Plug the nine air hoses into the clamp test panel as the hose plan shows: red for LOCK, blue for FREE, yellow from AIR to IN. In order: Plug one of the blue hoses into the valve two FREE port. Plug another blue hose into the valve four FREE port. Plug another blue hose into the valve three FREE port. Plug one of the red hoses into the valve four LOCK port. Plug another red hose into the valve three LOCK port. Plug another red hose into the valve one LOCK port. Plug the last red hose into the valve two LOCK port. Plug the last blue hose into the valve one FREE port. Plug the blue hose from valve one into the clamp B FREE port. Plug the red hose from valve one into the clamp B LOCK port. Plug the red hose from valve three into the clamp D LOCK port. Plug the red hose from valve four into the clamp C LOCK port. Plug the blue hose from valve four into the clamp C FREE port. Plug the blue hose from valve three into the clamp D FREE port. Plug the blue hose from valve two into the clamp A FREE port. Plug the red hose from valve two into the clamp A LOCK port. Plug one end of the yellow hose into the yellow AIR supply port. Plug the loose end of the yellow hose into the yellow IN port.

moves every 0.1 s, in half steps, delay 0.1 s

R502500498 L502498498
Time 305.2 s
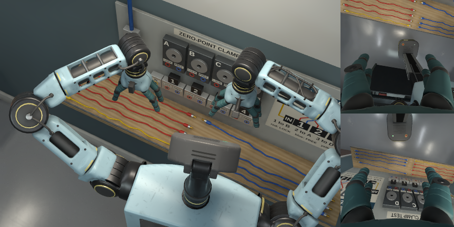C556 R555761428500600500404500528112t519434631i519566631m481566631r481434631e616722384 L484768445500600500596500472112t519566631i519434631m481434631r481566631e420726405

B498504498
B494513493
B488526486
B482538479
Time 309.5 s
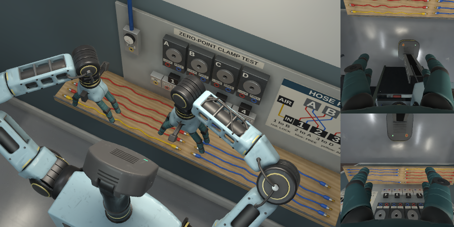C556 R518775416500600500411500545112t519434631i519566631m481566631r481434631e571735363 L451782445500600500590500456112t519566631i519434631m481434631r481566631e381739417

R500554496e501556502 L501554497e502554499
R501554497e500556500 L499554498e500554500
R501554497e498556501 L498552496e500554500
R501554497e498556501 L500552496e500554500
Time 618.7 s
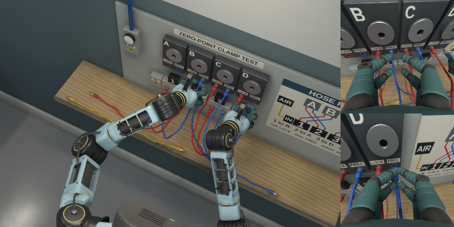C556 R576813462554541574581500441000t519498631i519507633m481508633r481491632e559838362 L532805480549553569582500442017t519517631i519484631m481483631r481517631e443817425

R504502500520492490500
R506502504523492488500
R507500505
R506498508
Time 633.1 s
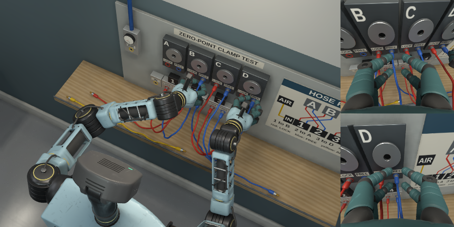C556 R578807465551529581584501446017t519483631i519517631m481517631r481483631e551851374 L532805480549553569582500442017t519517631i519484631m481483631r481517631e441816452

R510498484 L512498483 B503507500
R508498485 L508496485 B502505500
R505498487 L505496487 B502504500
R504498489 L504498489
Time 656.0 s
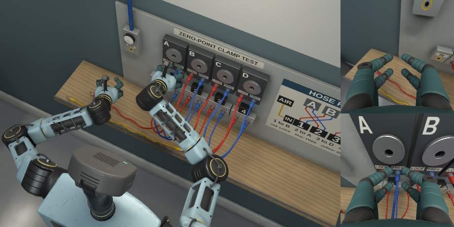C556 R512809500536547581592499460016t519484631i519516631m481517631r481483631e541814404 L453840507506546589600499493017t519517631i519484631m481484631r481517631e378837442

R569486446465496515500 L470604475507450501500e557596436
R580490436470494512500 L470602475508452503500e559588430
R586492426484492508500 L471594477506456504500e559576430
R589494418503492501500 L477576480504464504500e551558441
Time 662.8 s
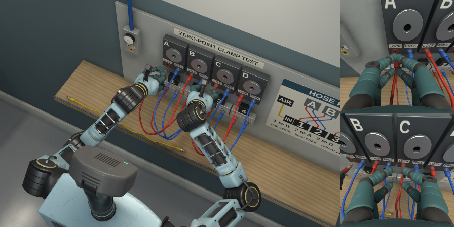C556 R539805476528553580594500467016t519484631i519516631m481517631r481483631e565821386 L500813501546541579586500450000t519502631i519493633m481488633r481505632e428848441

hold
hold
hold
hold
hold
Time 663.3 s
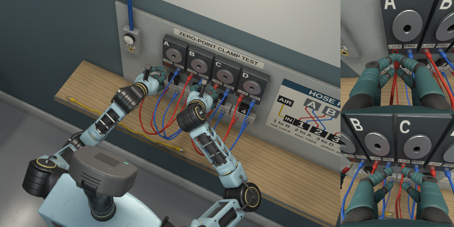C556 R539805476528553580594500467016t519484631i519516631m481517631r481483631e565821386 L500813501546541579586500449000t519502631i519493633m481488633r481505632e428848441

L503498501504492498500
L504500503509486496500
L505500506513480494500
L504502504513480494500
L504500503509484496500
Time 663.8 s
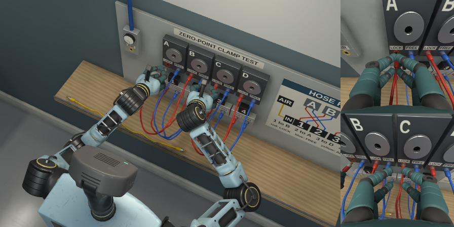C556 R539805476528553580594500467016t519484631i519516631m481517631r481483631e565821386 L500813502542537583589500455000t519502631i519493633m481488633r481505632e429849440

hold
hold
hold
hold
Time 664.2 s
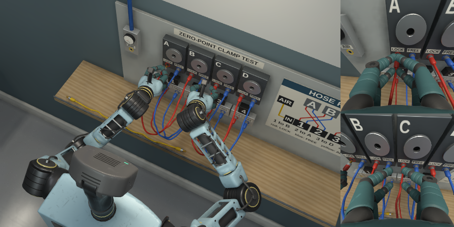C556 R539805476528553580594500467016t519484631i519516631m481517631r481483631e565821386 L501813502537533587592500461000t519502631i519493633m481488633r481505632e430849439

hold
hold
L497500499
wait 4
L499498498
L499498498502500499500
L501498502
L503498505
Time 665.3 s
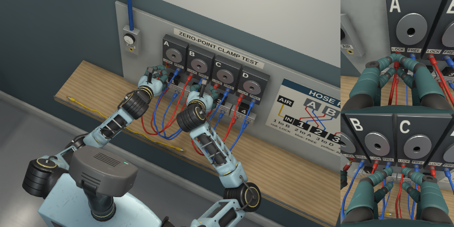C556 R539805476528553580594500467016t519484631i519516631m481517631r481483631e565821386 L501813502537533587592500461000t519502631i519493633m481488633r481505632e430850439

L504498509e500492509
L505498511
L505498511
L504498509
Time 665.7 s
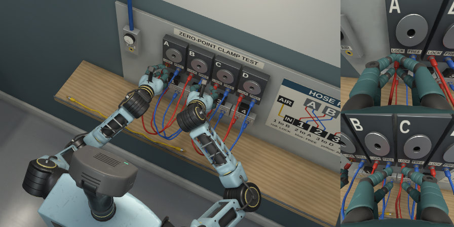C556 R539805476528553580594500467016t519484631i519516631m481517631r481483631e565821386 L502813504537532587592500461000t519502631i519493633m481488633r481505632e430849440

hold
hold
hold
hold
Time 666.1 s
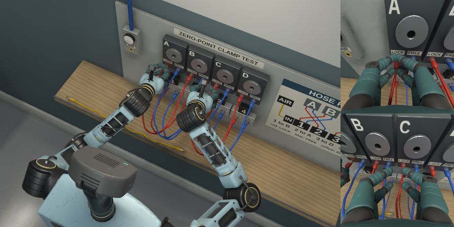C556 R539805476528553580594500467016t519484631i519516631m481517631r481483631e565821386 L502812505537532587592500461000t519502631i519493633m481488633r481505632e430848440

L503502510
L506502517
L510502524
L512502528
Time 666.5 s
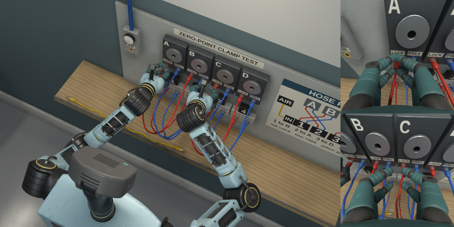C556 R539805476528553580594500467016t519484631i519516631m481517631r481483631e565821386 L502813506537533587592500461000t519502631i519493633m481488633r481505632e430848441

L511502526
L511504526
L511506526t500470478i500545460m500548460r500458463
L508506521t500473481i500542465m500545465r500461468
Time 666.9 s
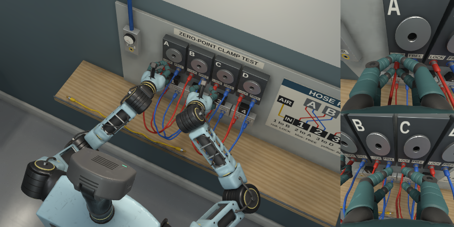C556 R539805475528553580594500467016t519484631i519516631m481517631r481483631e565821386 L503813508537533587592500461000t519502631i519493633m481488633r481505632e431847441

L501502506t500474482i500541467m500544468r500463470
L496500497t500477486i500537474m500539474r500467476
L493500490t500478487i500535476m500537476r500469478
L491500487t500478486i500536475m500538475r500467477
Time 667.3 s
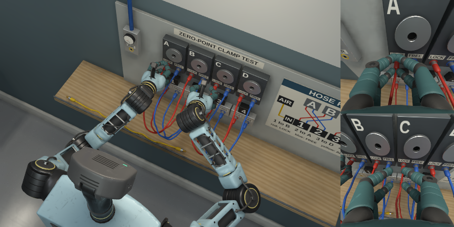C556 R539805476528553580594500467016t519484631i519516631m481517631r481483631e565821386 L503813507537533587592500461000t519502631i519493633m481488633r481505632e431847441

L494498487t500477485i500537474m500539474r500466476
L495498489t500476485i500538473m500540473r500465475
Lt500475484i500539471m500541471r500465474
Lt500475483i500539470m500542470r500464472
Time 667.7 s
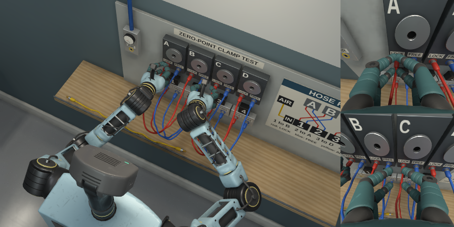C556 R540805476528553580594500467016t519484631i519516631m481517631r481483631e566821386 L503813506537532587592500461000t519502631i519493633m481488633r481505632e431848440

Lt500474483i500540469m500543469r500463472
Lt500473482i500541468m500544468r500462470
Lt500473481i500542466m500544466r500461469
Lt500472480i500542465m500545465r500461468
Li500543464m500546464r500460467
Lt500471479i500544462m500547462r500459465
Li500544461r500459464
Lt500470478i500545460m500548460r500458463
Lt500469477i500546459m500548459r500457462
Lt500469476i500546457m500549457r500457460
Lt500468476i500547456m500549456r500456459
Lt500468475i500547455m500550455r500456458
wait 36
L498498496t500473479i500543462m500546462r500460465
Lt500489492i500524483m500528483r500479485
L499498498t500509499i500499496m500503495r500503497
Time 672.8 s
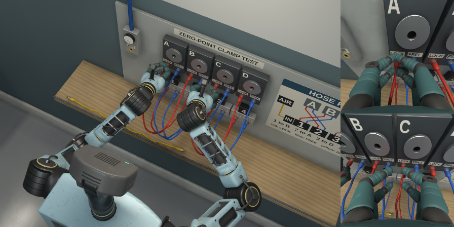C556 R540805476528553580594500467016t519484631i519516631m481517631r481483631e565821386 L503813506537532587592500461000t519502631i519493633m481488633r481505632e430848440

L497498499t500514500i500490498m500495497r500511499
L499498498t500512501m500494498r500512500
L498496496m500494499r500511501
L498494496m500497500r500504501
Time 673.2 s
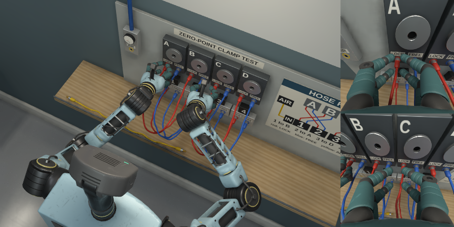C556 R539805476528553580594500467016t519484631i519516631m481517631r481483631e565821386 L503813506537532587592500461013t519515631i519486631m481485631r481515631e431848440

L496490497
L492480493m500501500e500488509
R496500500 L486470489502498499500r500499500
R484498504 L463462485504492498500
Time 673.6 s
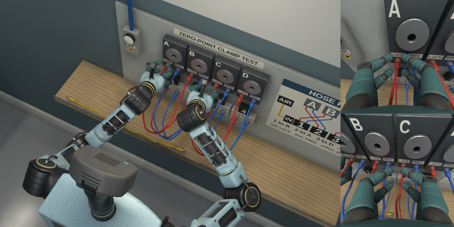C556 R539805476528553580594500467016t519484631i519516631m481517631r481483631e565821386 L502811506537532587592500461017t519516631i519483631m481483631r481517631e431848441

R468498512e487490518 L441462485505486497500
R440498528 L415478486505480497500
R413498541 L398498488505474497500
R393498553 L389530488504470498500e442534482
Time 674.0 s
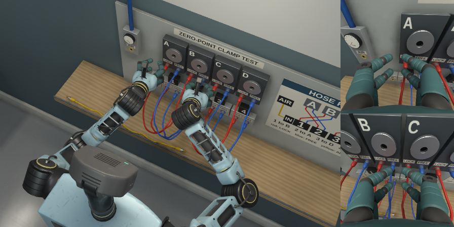C556 R534805479528553580594500467016t519484631i519516631m481517631r481483631e563819389 L493806504531529590595500468017t519516631i519483631m481484631r481517631e429847442

R381498557 L391554487500466500500e436540474
R379498558 L395574487496466500500e433542464
R385498552 L400584487494466501500e434542457
R407498542 L401590489494466501500e433540451
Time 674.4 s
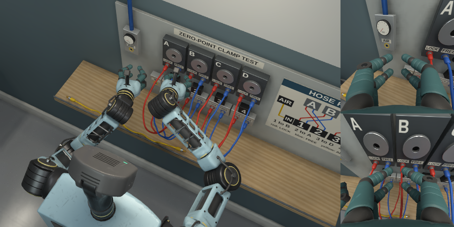C556 R515805489528554579594500467016t519484631i519516631m481517631r481483631e550816400 L475814502515529594599499485017t519516631i519483631m481484631r481517631e419854438

R432498529 L401590489494466501500e432536449
R461498515 L401590489494466501500e433530446
L401590489492466502500e435526445
R497498499 L400590487492464502500e438520443
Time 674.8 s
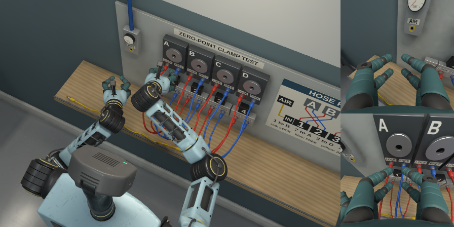C556 R504805494528553580594500467016t519484631i519516631m481517631r481483631e540812405 L458829501498533594600498503017t519516631i519483631m481484631r481517631e407860429

L400590487491464500500e440516443
L402590486493466499500e442512442
L401590489494468501500e444510441
L403592488494472501500e441504440
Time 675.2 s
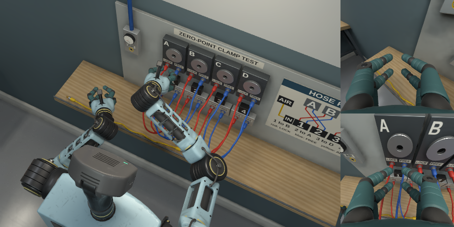C556 R504805494528553580594500467016t519484631i519516631m481517631r481483631e539812405 L442844500481537591598499521017t519516631i519483631m481484631r481517631e396863420

L404594487494476501500e438498437
L411594486e435492432
L418590487e451496419
L435574490e468500427
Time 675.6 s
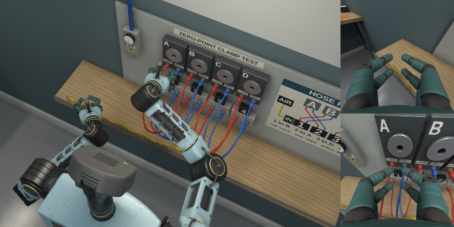C556 R504805494528553580594500467016t519484631i519516631m481517631r481483631e539812405 L426859498470539587594500533017t519516631i519483631m481484631r481517631e386863409

L454554492e488504439
L474530493e497504463
Le505502482
hold
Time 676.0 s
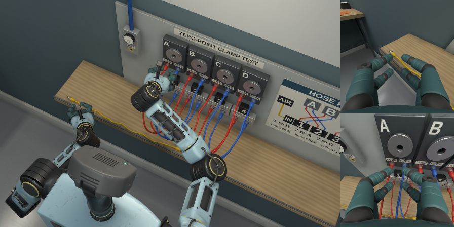C556 R504805494528553580594500467016t519484631i519516631m481517631r481483631e539812405 L419868497470540587594500533017t519516631i519483631m481484631r481517631e382863398

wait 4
L503498496
hold
hold
hold
L494504519
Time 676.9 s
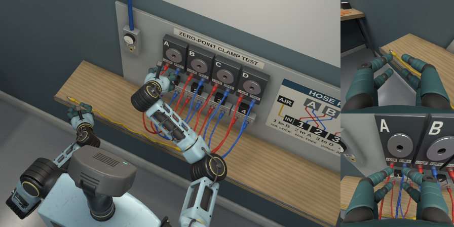C556 R504805494528553580594500467016t519484631i519516631m481517631r481483631e539812405 L419868497469540587594500534017t519516631i519483631m481484631r481517631e382863397

L485512541
L475522571497502499500e513504531
L468528588e522506536
L467532590499504498500e521504539
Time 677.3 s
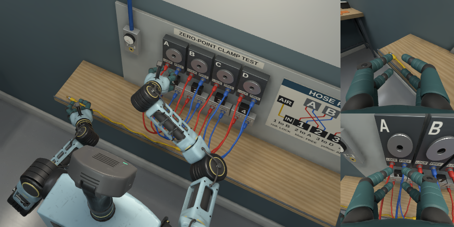C556 R504805494528553580594500467016t519484631i519516631m481517631r481483631e539812405 L416871504469540586594500533017t519516631i519483631m481484631r481517631e383863400

L468532580
L479532553
L489530528500502500500
L497526508
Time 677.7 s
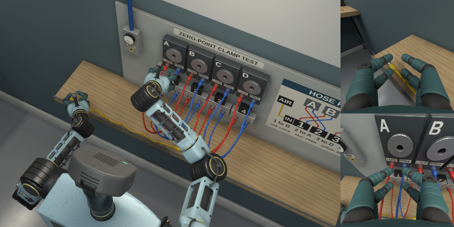C556 R504805494528553580594500467016t519484631i519516631m481517631r481483631e539812405 L411876517471541587595500532017t519516631i519483631m481484631r481517631e386864406

L500520500e513506494
L501512497
Lm500499501
Lt500495500i500504500m500503501r500494500
